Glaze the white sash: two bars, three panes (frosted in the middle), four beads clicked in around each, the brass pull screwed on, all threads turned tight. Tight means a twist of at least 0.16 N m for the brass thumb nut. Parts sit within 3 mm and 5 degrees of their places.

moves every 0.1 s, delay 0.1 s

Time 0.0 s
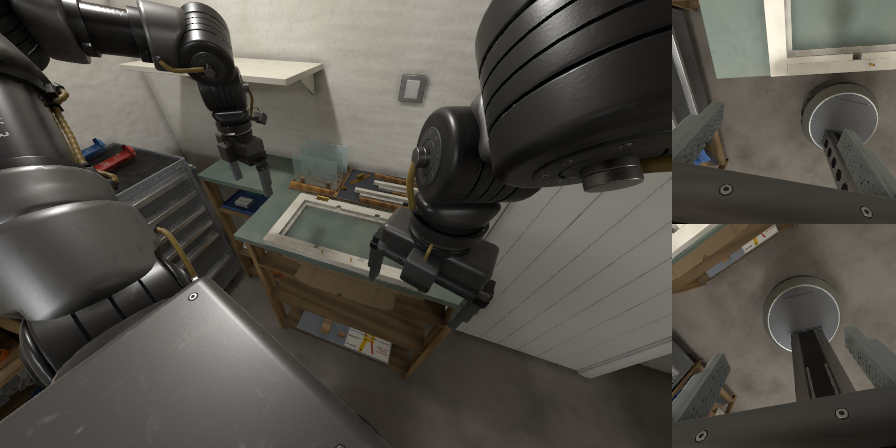C544 R526576289500600500578500438110e580493259 L448583372500600500578500438110e400500333 E537544

hold
R500498500 L500497500
R500492500e500492500 L500492500e500492500
R500484500e500484500 L500484500e500484500
R500476499e500477499 L500476499e500477500
R500472499e500474497 L500471499e501474498
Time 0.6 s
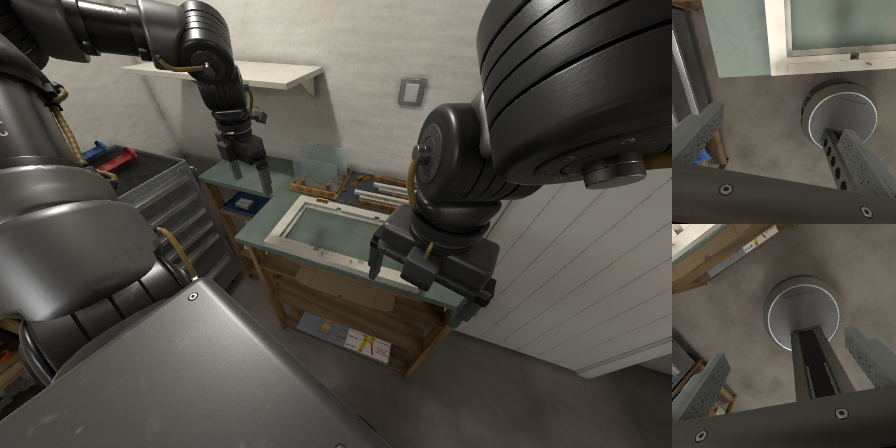C544 R526576289500600500578500438110e580494258 L448582372500600500578500438110e400501333 E537544

R500473499e500475498 L500473499e501475499
R500477500e500477500 L500477500e500477500
R500478500e500478501 L500479500e500478501
R500477501e500477500 L500477501e500477500
R500477500e500478500 L500477500e500478500
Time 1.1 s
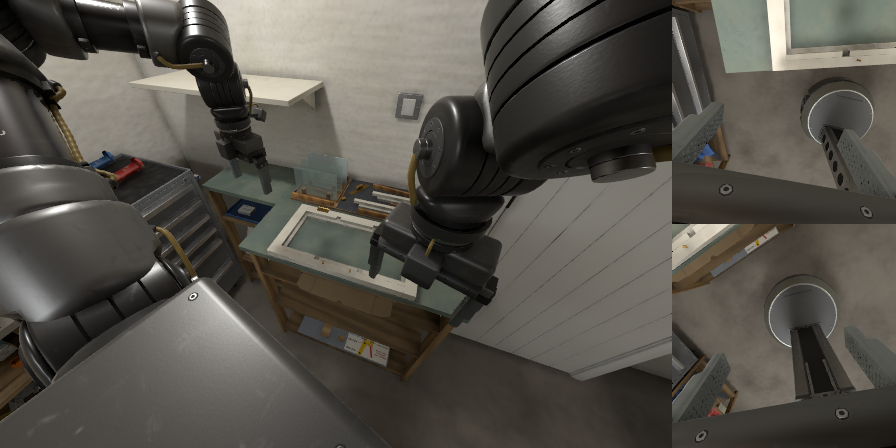C544 R526574289500600500578500438110e580493258 L448581372500600500578500438110e401500333 E537544

R501478499e500478500 L501478499e500478500
R501478499e501478500 L501478499e500478500
R501482499e501480502 L500482499e499480502
R500489500e501486504 L500489500e499486503
hold
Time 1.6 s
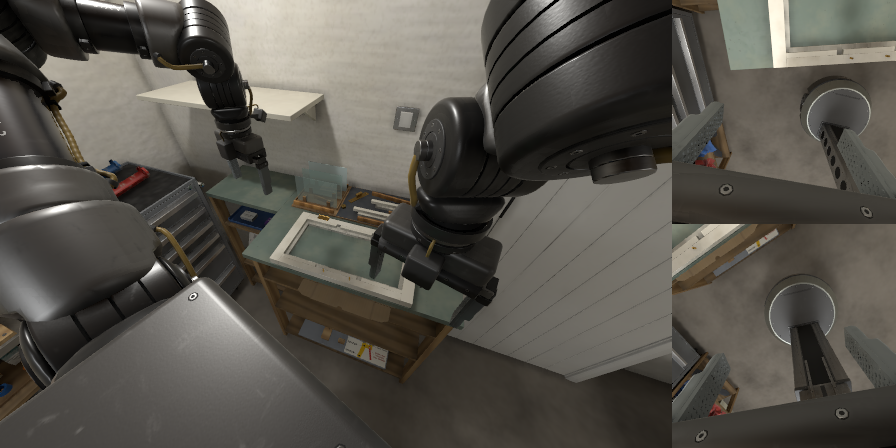C544 R526575289500600500578500438110e580493258 L448582372500600500578500438110e400501333 E537544

hold
L500499500
hold
hold
R509505496500504500500
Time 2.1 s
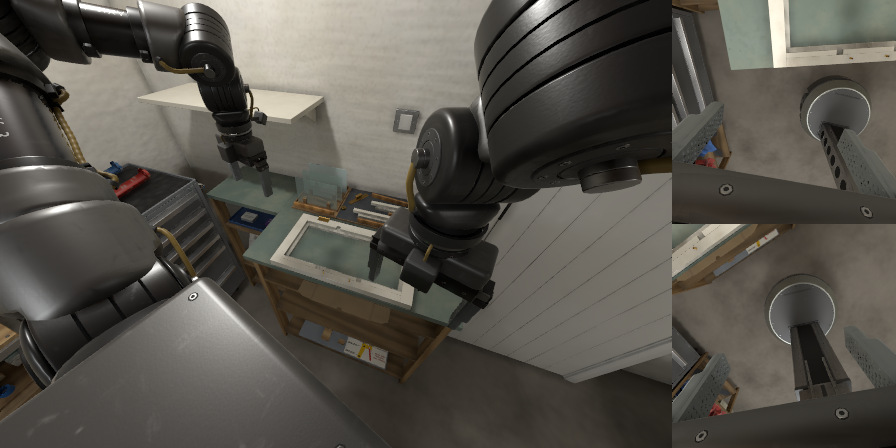C544 R526576289500600500578500438110e580493259 L448583372500600500578500438110e400500333 E537544

R520512492500509500500
R533520487500515500500
R542525484500518500500
R546529482500520500500
R547530481500521500500
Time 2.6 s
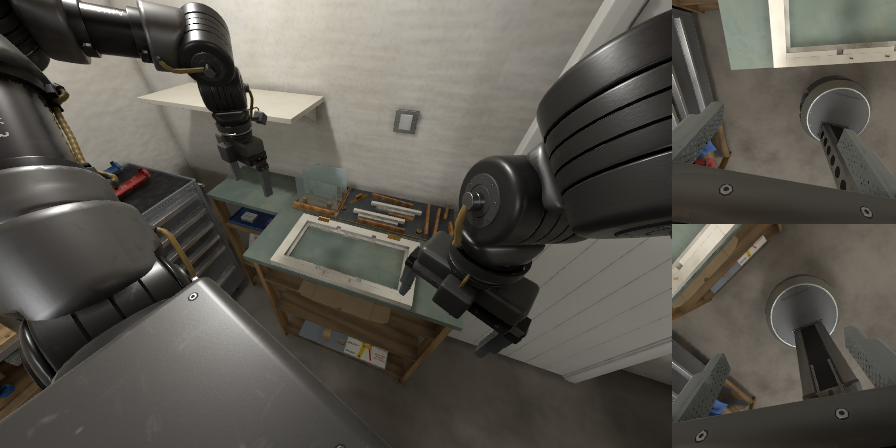C544 R539585284500600500564500423110e591498257 L448583371500600500578500438110e400500333 E537544

R547529481500522500500
R547529481500522500500
R547529481500522500500e540521478
R546530481500521500500
R547530481500521499500e535516473
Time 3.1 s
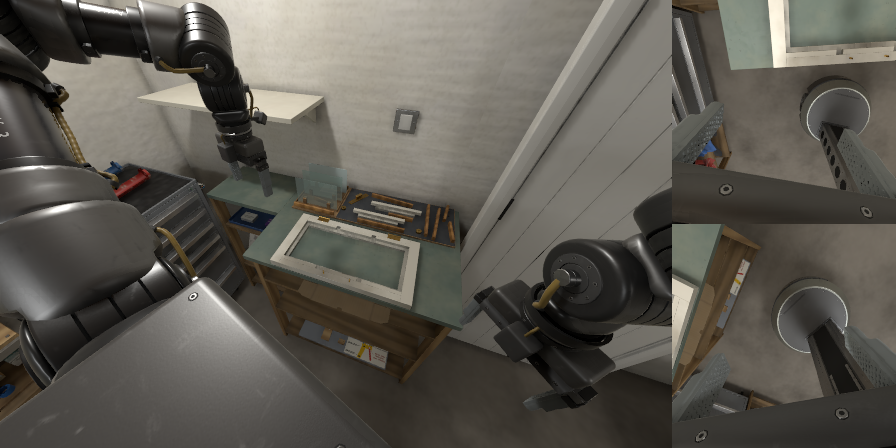C544 R562600274500600500531500405110e613510249 L448583372500600500578500438110e400500333 E537544

R547530481500521499500e531514471
R547529481500522499500e532517468
R546529481500521500500e533524466
R547529481500521500500
R547529482500521500500
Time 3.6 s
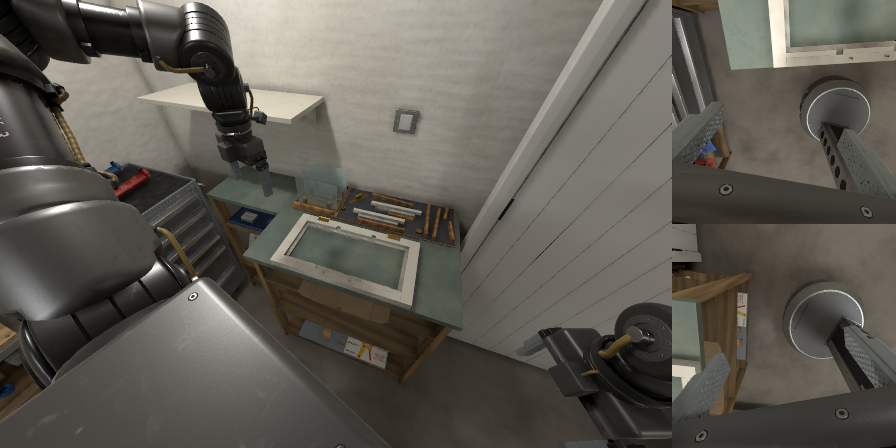C544 R588616263500600500491500400110e633522230 L448583372500600500578500438110e400500333 E537544

R546529482500521499500
R544528483500520499500
R534521486500516499500
R524515490500511500500
R513508495500506500500
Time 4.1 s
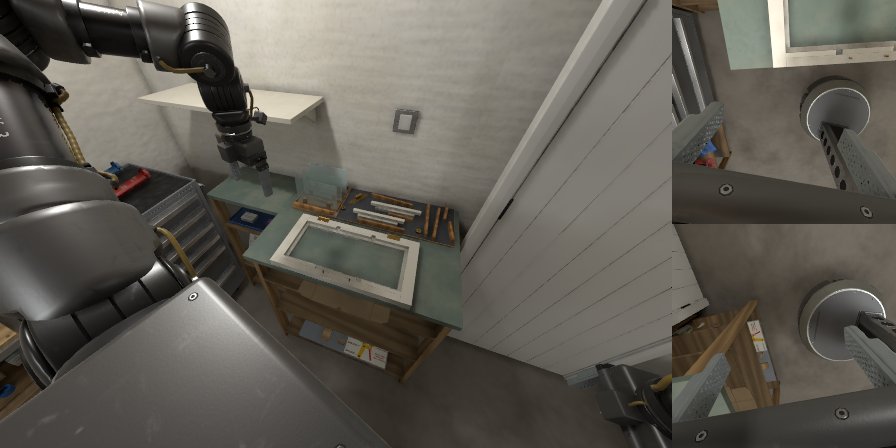C544 R605628256500600500463500407110e641533215 L448583372500600500578500438110e400500334 E537544

hold
hold
R499499500
hold
B500500504
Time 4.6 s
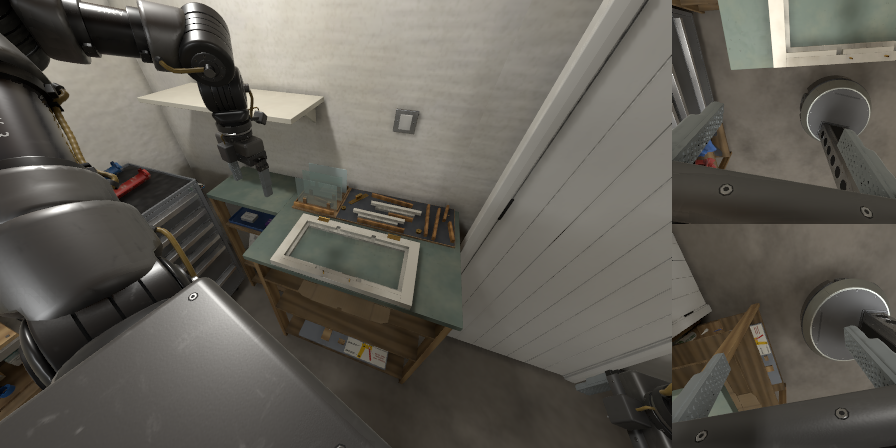C544 R608629255500600500460500408110e643535212 L448583372500600500578500438110e400500333 E537544

B500500514
B500500529
R499499501 L498500500 B500500545
R498499502 B500500558
R498499502 L496501500 B500500568
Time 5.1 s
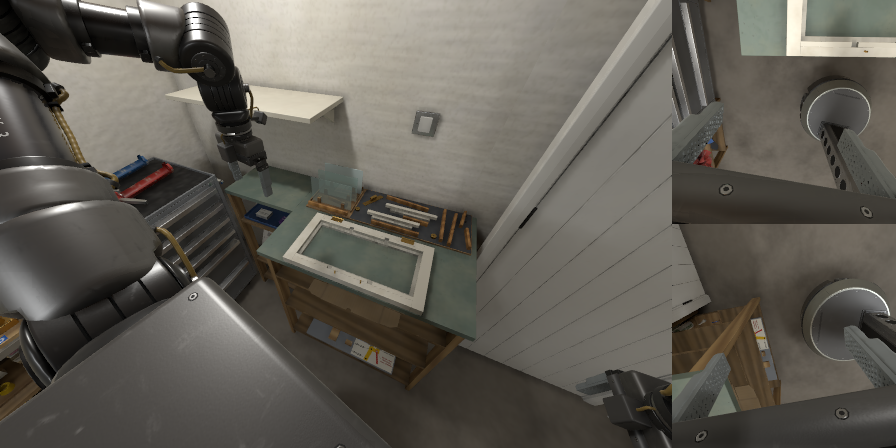C544 R607629255500600500460500408110e642535212 L448583371500600500578500438110e400500334 E537544

B500500573
R499500500 B500500575
B500500574
B500500569
B500500561
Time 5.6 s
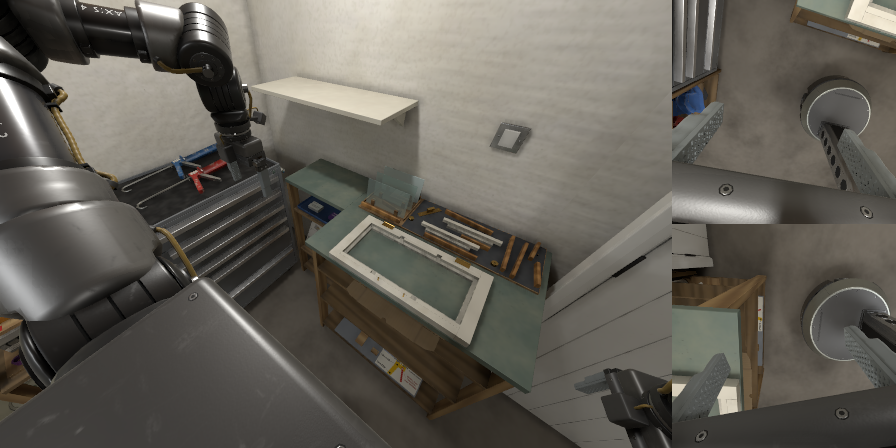C544 R607629255500600500460500408110e642535208 L447583371500600500578500438110e403500336 E537544

B500500549
R501500499 B500500534
L502499499 B500500519
R502500498 L503499499 B503500508
R502500498 L504499500 B513500507
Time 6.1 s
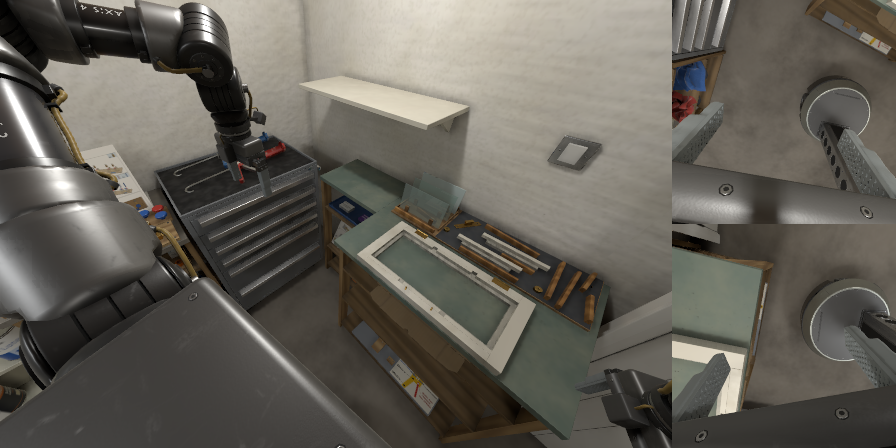C544 R608629255500600500460500408110e643535212 L448583371500600500578500438110e400500334 E537544

B527500514
B541501522
Re498495502 L502503507 B552501528
B561502532
R500501503 B564502534
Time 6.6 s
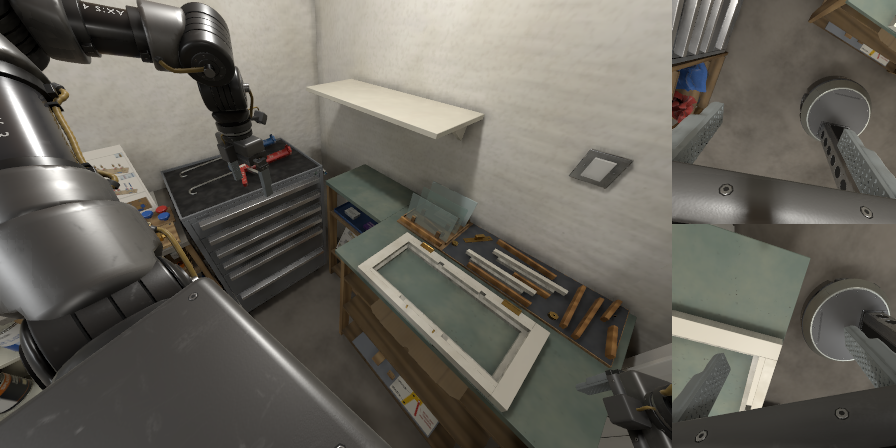C544 R608629255500600500460500408110e642534212 L448583372500600500578500438110e400500333 E537544

B562502534
B557502530
L498499497 B550501527
B540501520
B526500513
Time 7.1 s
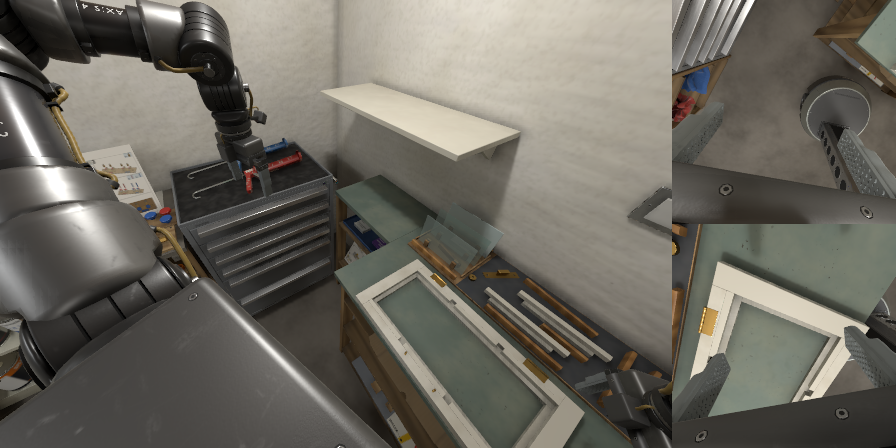C544 R607629255500600500460500408110e640534209 L448583371500600500578500438110e399500332 E537544

R499499497 L499499497
hold
hold
hold
hold
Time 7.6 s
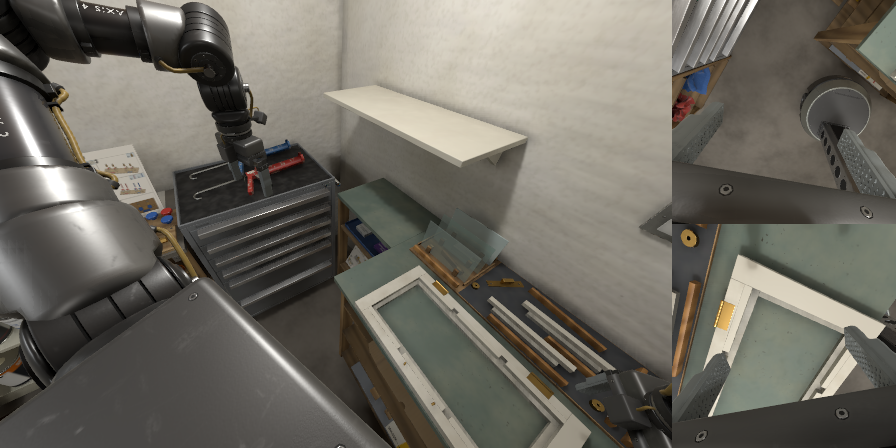C544 R608629255500600500460500408110e643534213 L448582372500600500578500438110e401500335 E537544

hold
hold
hold
hold
hold
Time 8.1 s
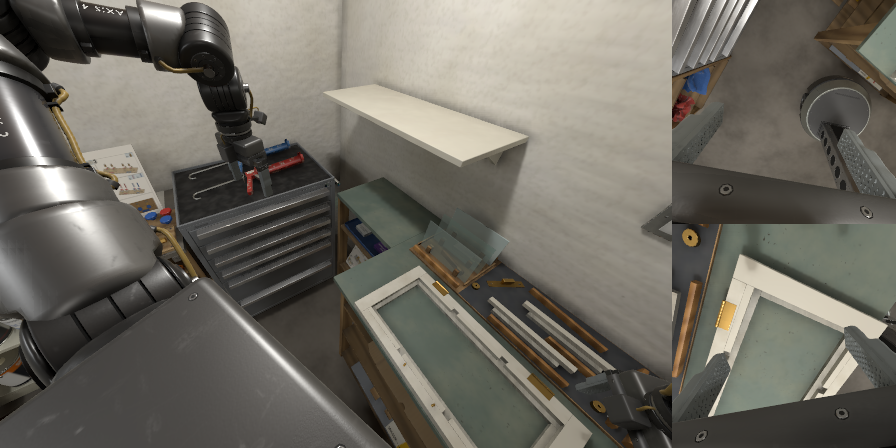C544 R607629255500600500460500408110e642534212 L448583371500600500578500438110e400500333 E537544

hold
E498500
E483500
E455499
E421499
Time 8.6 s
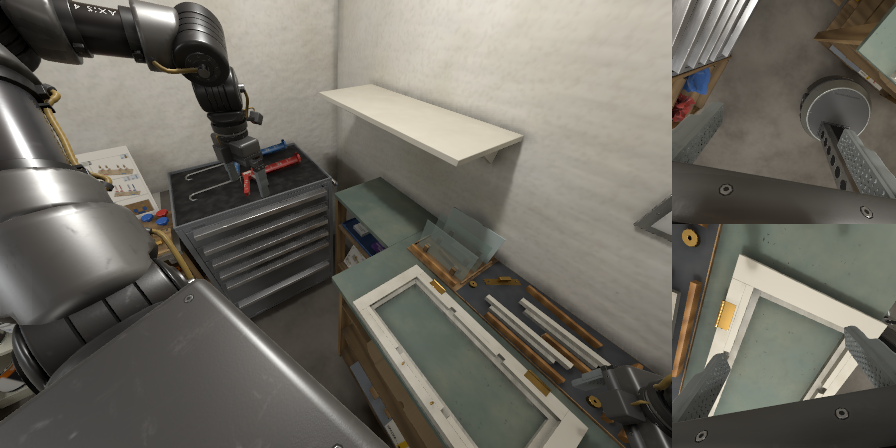C544 R607629258500600500463500407110e642534216 L443583370500600500580500440110e397500330 E535544

E388499
E365498
E356498
E362498
E382499
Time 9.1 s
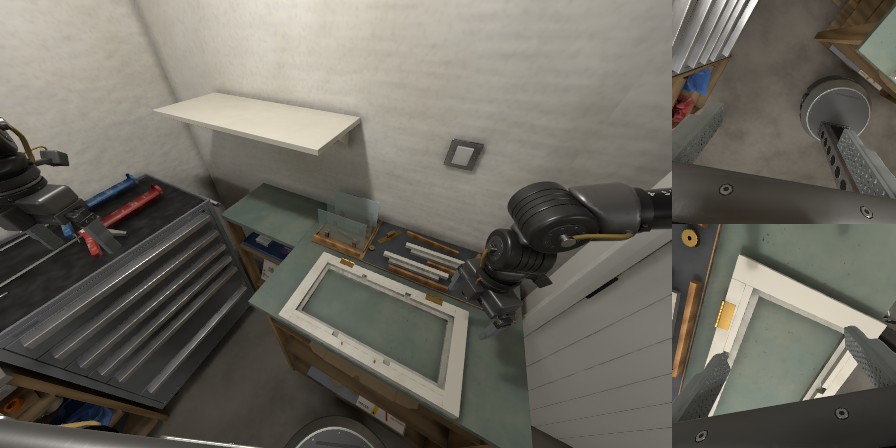C543 R564629320500600500529500404110e618534310 L367583304500600500600500504110e356500244 E496543

E414499
hold
hold
hold
hold
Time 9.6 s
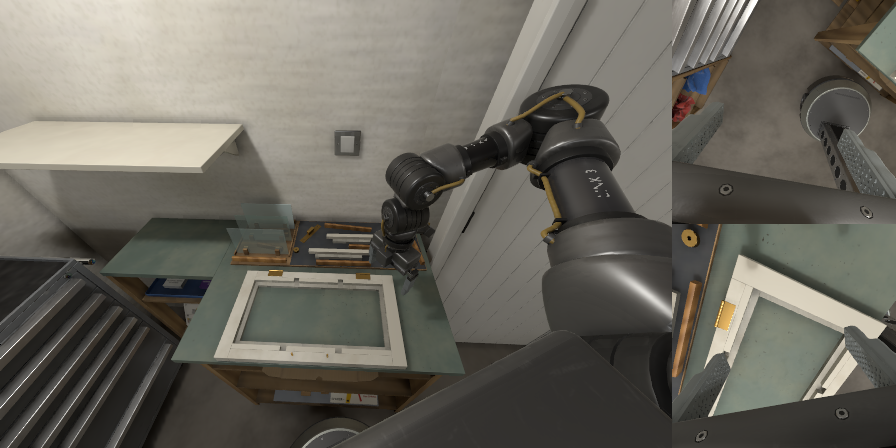C543 R535629335500600500556500417110e589534342 L350583263500600500594500533110e357500202 E479543

hold
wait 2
R492502508500503500460
R483505518500507500460
R472508529500511500460
R465509537500514500460
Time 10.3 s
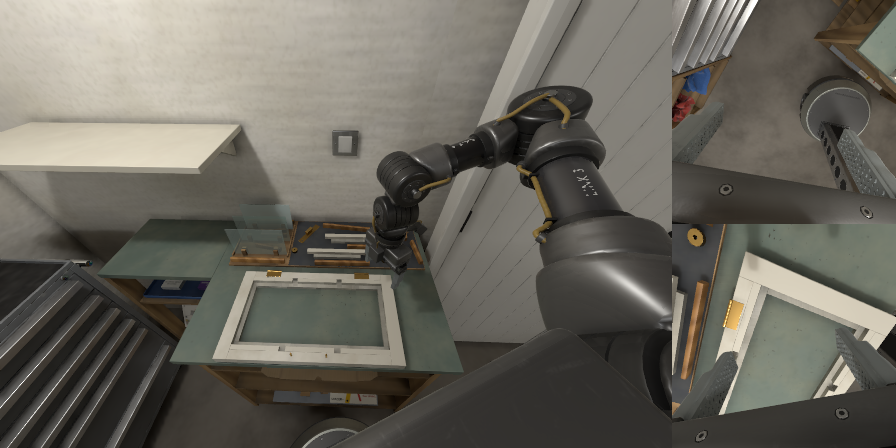C543 R530630340500600500551500414087e586535344 L350583263500600500594500533110e357500202 E479543

R460510541500515500460
R459511543500516500464
R458512543501516500500e455510507
R458511543501516500500e452511505
R458511544501516500500e450511502
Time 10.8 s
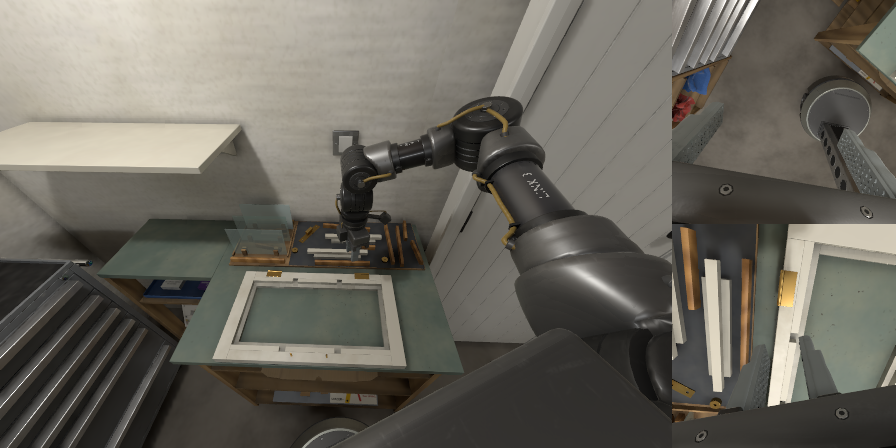C543 R511636361501600499527499404030e567540348 L350583262500600500594500533110e357500202 E479543

R459511543501516501500
R460511542501516501500
R463510540501515500500
R470508533501512500500
R478506523501509500500
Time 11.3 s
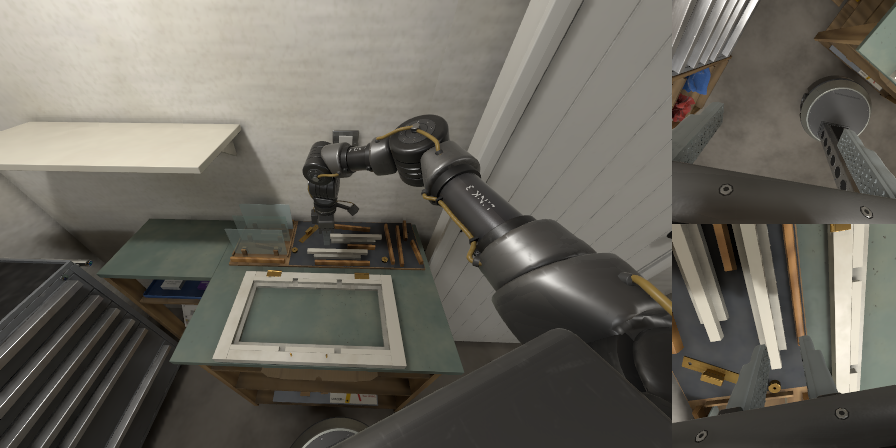C543 R492641382500600499500499400030e540547348 L350583262500600500594500533110e357500202 E479543

R489503512
R496501505
hold
hold
hold
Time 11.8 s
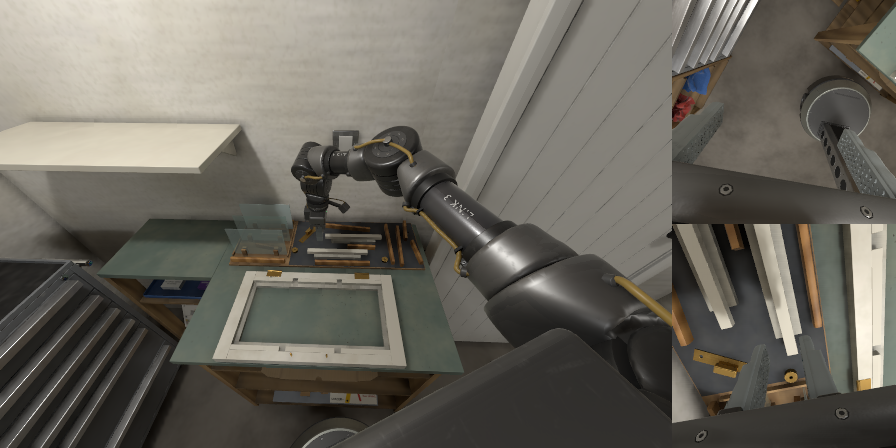C543 R488642386500600500495500400030e529551346 L350583262500600500594500533110e357500202 E479543

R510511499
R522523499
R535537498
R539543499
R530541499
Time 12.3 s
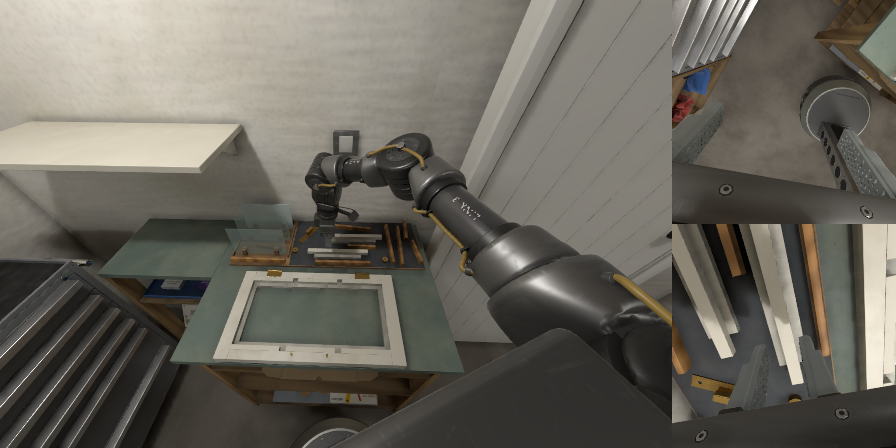C543 R497652386500600500495500400030e537555348 L350583262500600500594500533110e358500202 E479543

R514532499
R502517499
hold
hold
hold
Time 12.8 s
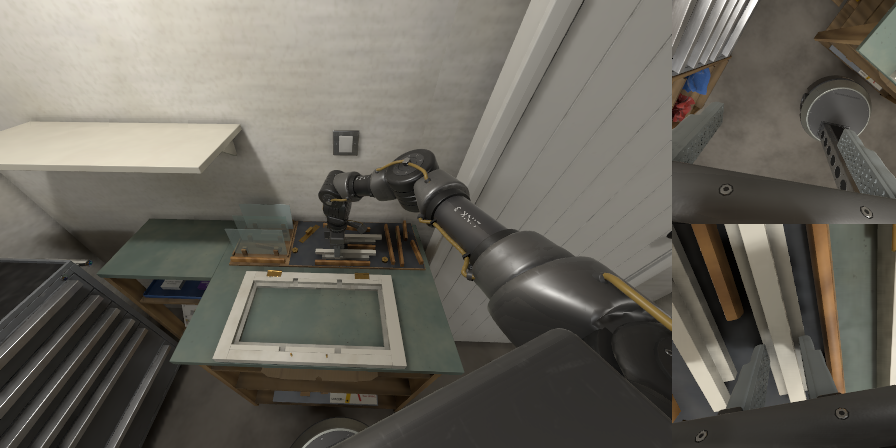C543 R503663385500600500495500400030e543563348 L350583262500600500594500533110e358500202 E479543

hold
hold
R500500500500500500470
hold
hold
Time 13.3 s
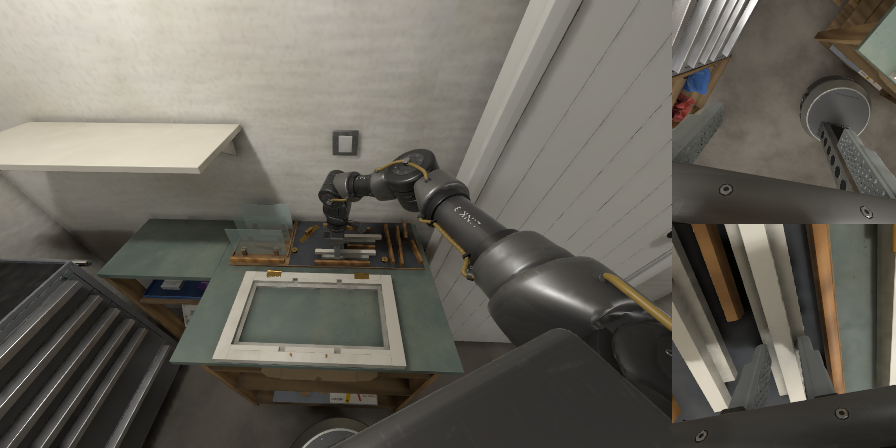C543 R503663385500600500495500400020e542563348 L350583262500600500594500533110e357500202 E479543

hold
R500498500
R500487498500499500500
R500475494500496500500
R500472482500486500500
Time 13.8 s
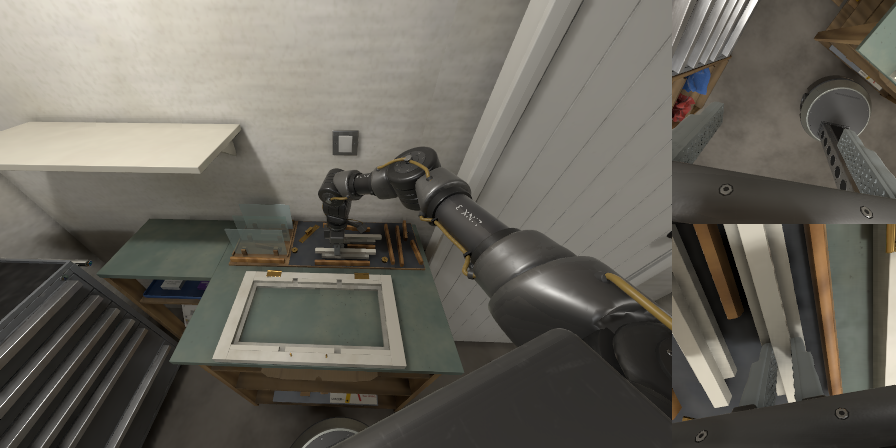C543 R503661385500600500496500400015e542562348 L350583262500600500594500533110e357500202 E479543

R501477467500475500500
R501485457500468500500
R501490455500466500500
R501494454499464500500
R500494454499464500500
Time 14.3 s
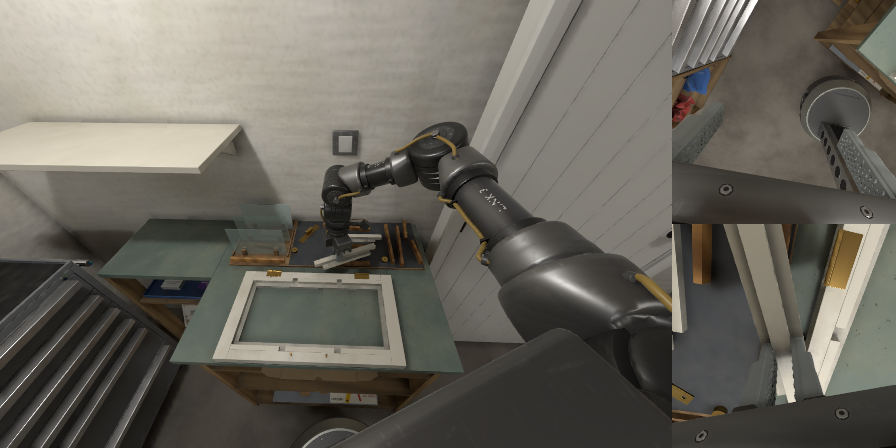C543 R502652367500600501541501409015e551551350 L350583262500600500594500533110e357500202 E479543

R500493454499465500500
R500493454500465500500
R501493453500465499500e492486498
R501494453499464499500
R500493455499466500500
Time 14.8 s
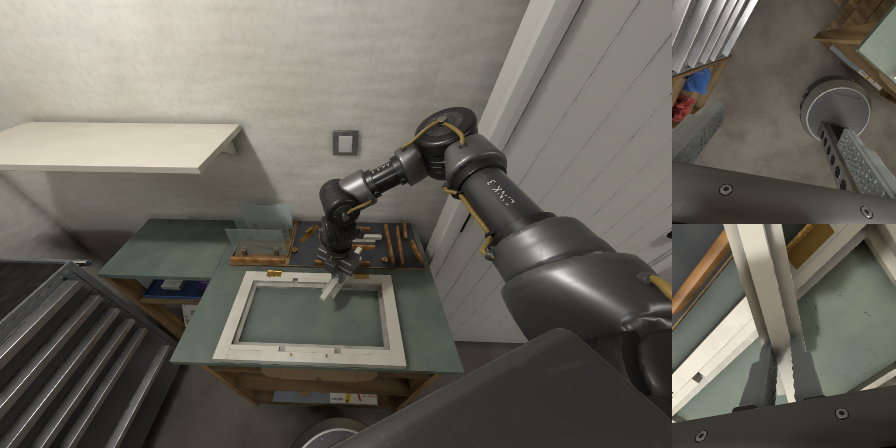C543 R502649344500600501586500449015e552545349 L350583262500600500594500533110e357500202 E479543

R500494458499468500500
R500495466500474500500
R501496475500481500500
R500498487500490500500
hold
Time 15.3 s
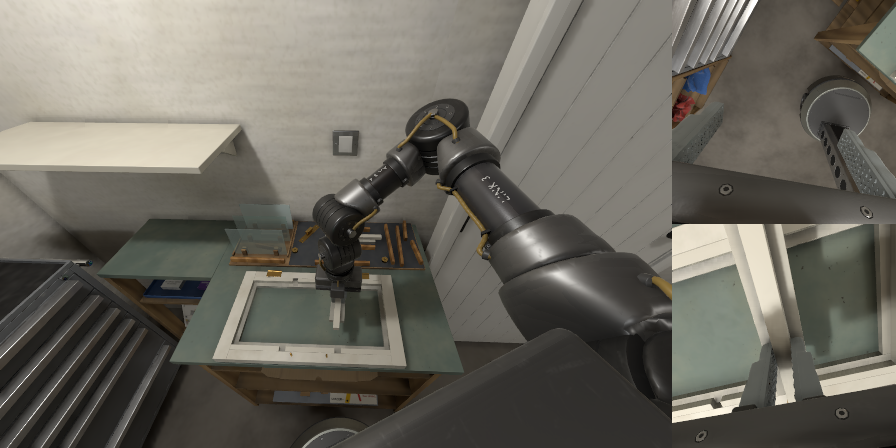C543 R502646327500600500600500492015e547541349 L350583262500600500594500533110e357500202 E479543

R500500500
hold
R501500500500500500500
R501511500
R501531499500499500500
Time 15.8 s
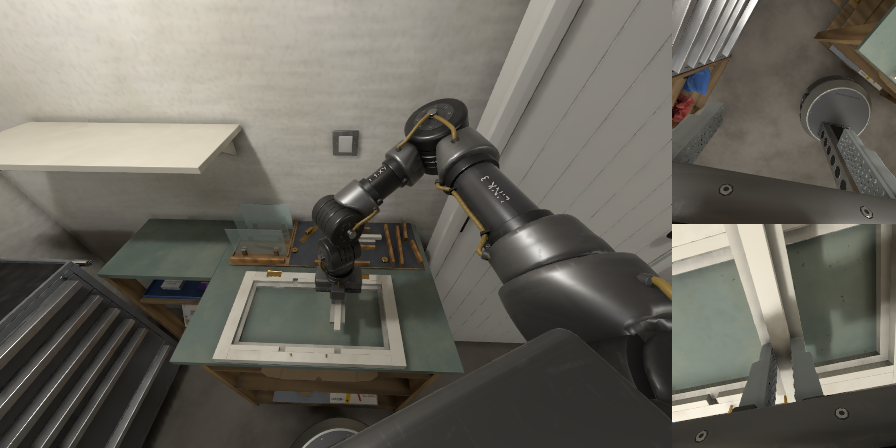C543 R502647327500600500600500494015e547542349 L350583262500600500594500533110e357500202 E479543

R501541500499499499500
R500535500498498500500e496528501
R499522501498499500500e499516501
R500511500e500508501
R501505499498500500500e501504500
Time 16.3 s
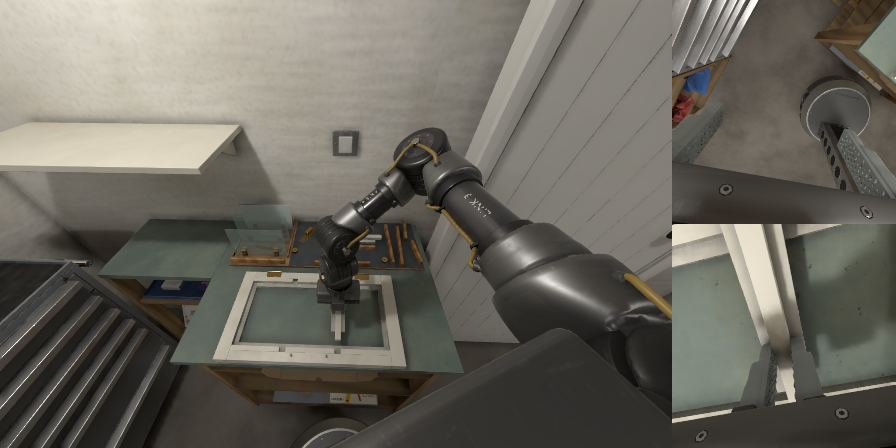C543 R502662327501600498600499495015e544555349 L350584263500600500594500533110e357501202 E479543

hold
R502501500
R503501500498501500500
R503501501499501500500
R501501502500500500500
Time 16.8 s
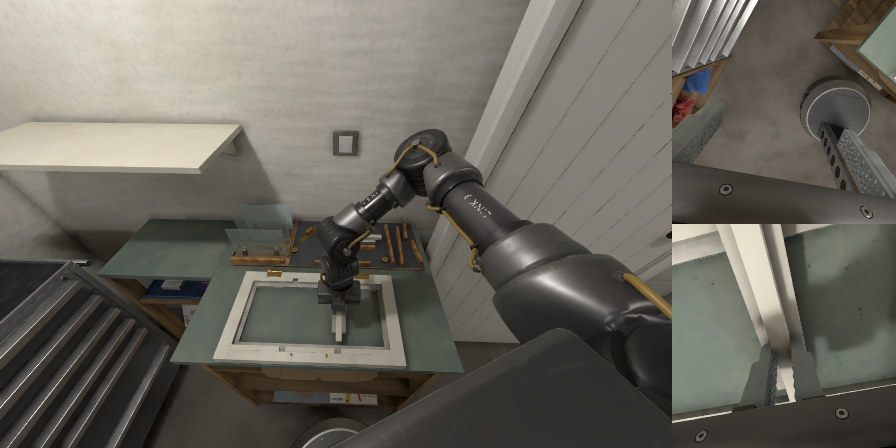C543 R502662327500600497600500495015e545554349 L350583262500600500594500533110e357500202 E479543

R500502503501499500500
R500502502502499500500
R499502501502500500500
R499501500501501500500
R498501500500502500500
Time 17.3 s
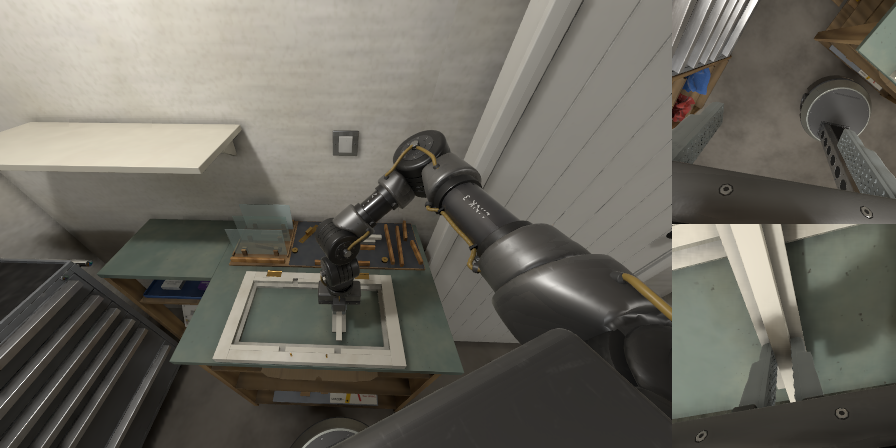C543 R502663328500600500600500496015e545555349 L350583262500600500594500533110e357500202 E479543

R498500500
R499501500
R500502499
R501504499
R502507499499499500500
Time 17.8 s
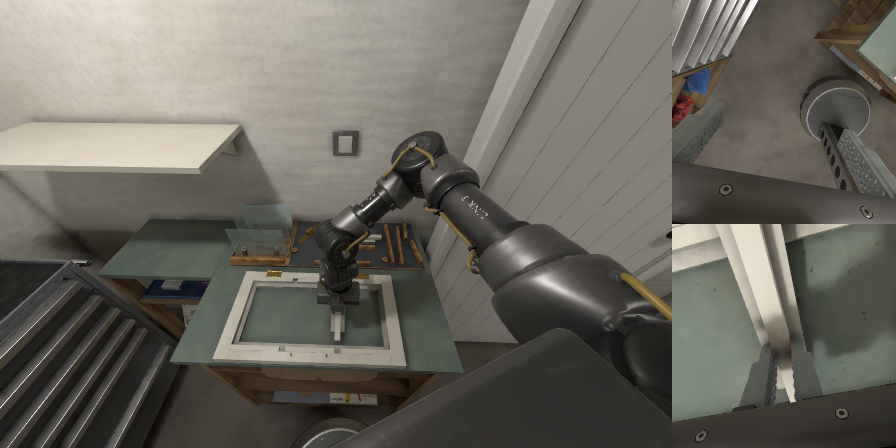C543 R502663328500600501600500494015e544555349 L350583262500600500594500533110e357500202 E479543

R502509499
R502510499
hold
hold
R502501499
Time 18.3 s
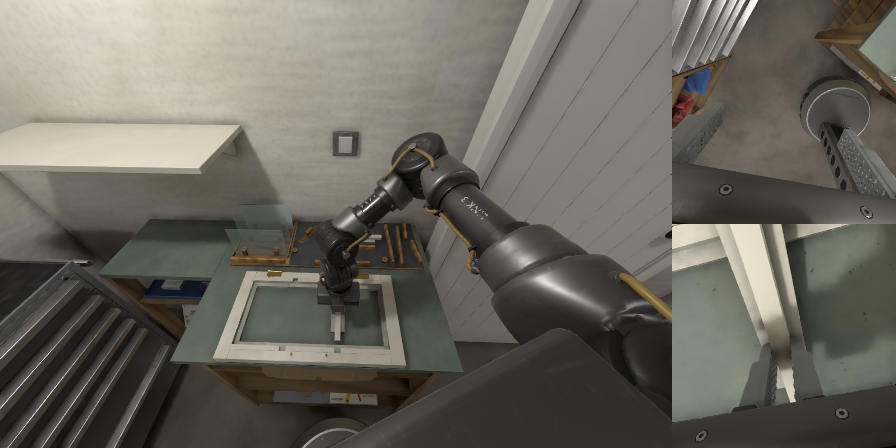C543 R502664328500600501600500494015e544556350 L350583263500600500594500533110e357501203 E479543

R502491499
R501481499
R500473499
R500472499
R500472500
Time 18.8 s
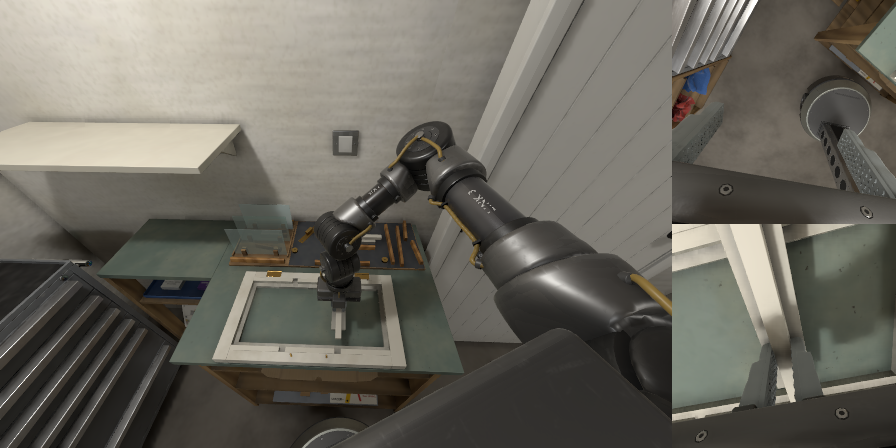C543 R502656327500600500600500495015e545551349 L350583262500600500594500533110e357500202 E479543

R499475499
R499479499
R500488499
hold
hold
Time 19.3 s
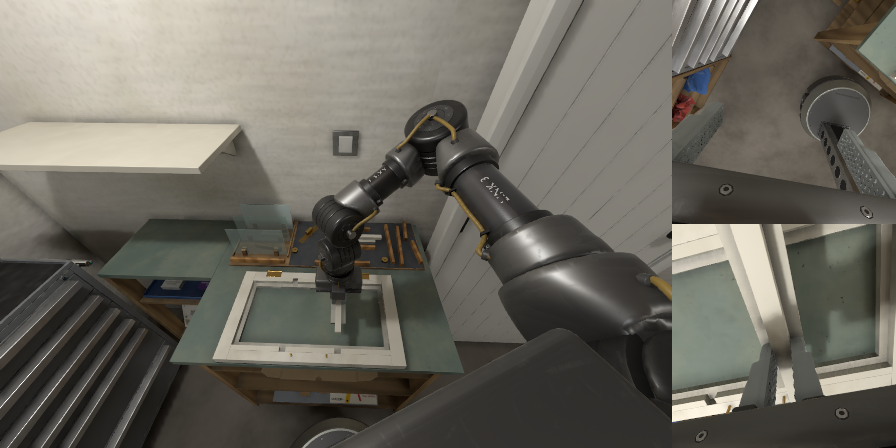C543 R502647327500600500600500495015e547542348 L350583262500600500594500533110e357500202 E479543

hold
R500500500
R500500504500504500500
R500501512500510500500
R501503524500519500500e509501501
R501505535500527500500e510503501
R501506541501532500500
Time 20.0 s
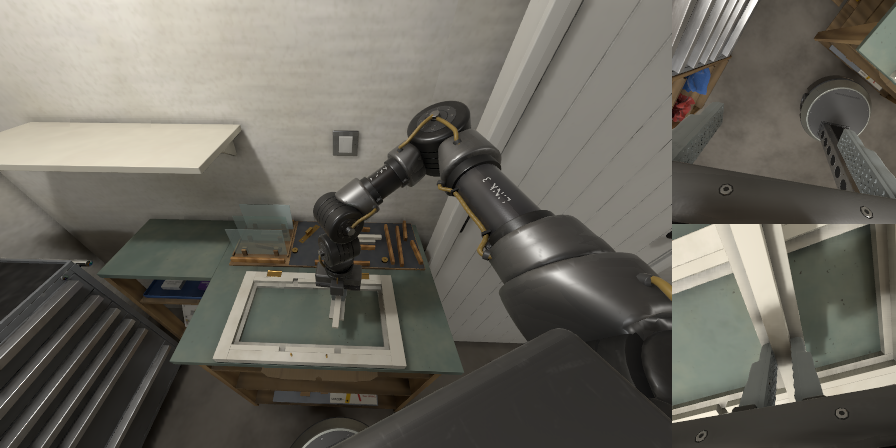C543 R502647331500600499598500482015e549542349 L350583262500600500594500533110e357500202 E479543

R501507544501534500500
R501507544501534500500
R501506544500535500500
R501506544500535500500
R501506545501535500500
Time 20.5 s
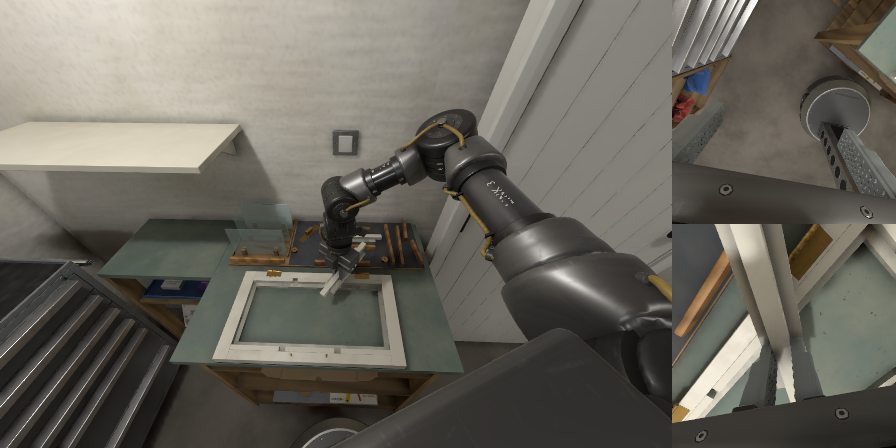C543 R503650352500600499572499431015e553546349 L350583262500600500594500533110e357500202 E479543

R501507544501535500500
R500506544501535500500
R500507543501534500500
R500508541501532500500
R501512531501525500500
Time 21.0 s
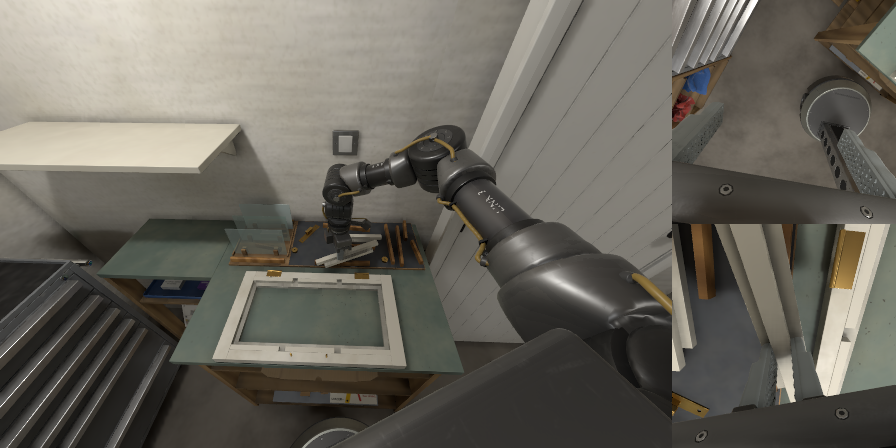C543 R504653375500600499520499402015e551553350 L350583262500600500594500533110e357500202 E479543

R501516519501515500500
R500518508501506500500
R500518502500502500500
R500513500
hold
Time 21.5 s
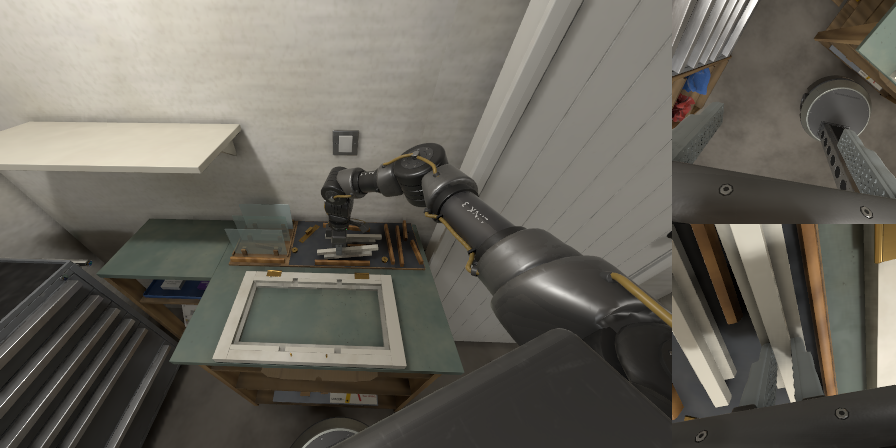C543 R504661384500600500495500400015e545561349 L350583262500600500594500533110e357500202 E479543

hold
hold
R500505499
R500506499
hold
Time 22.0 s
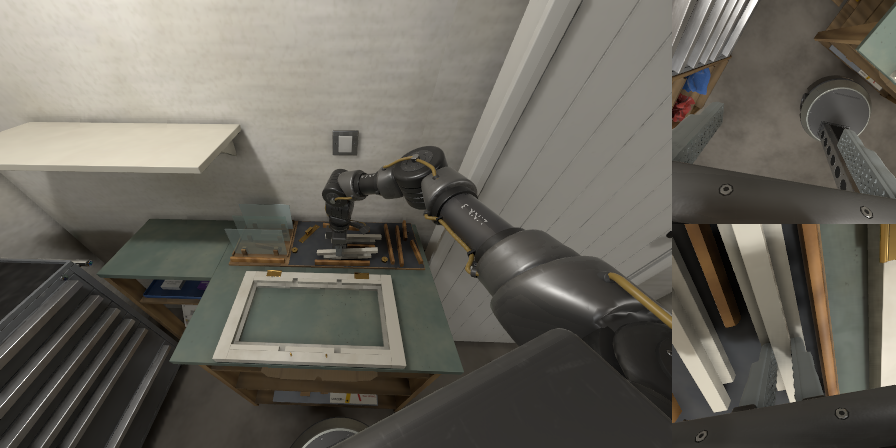C543 R504662384499600500494500400015e546563349 L350583263500600500594500533110e357500202 E479543

hold
hold
R500502499
R500500499
hold
hold
